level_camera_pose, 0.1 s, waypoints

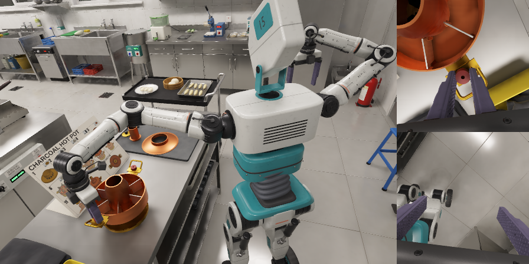R 480 530 1126, 0 100 0, 97 0 24, 128. L -426 705 528, 0 100 0, 76 0 -65, 24. Base. Camera 859, -5 57 82, 100 8 0
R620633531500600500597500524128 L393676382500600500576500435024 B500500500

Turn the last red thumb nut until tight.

L393676382500600501545501411000
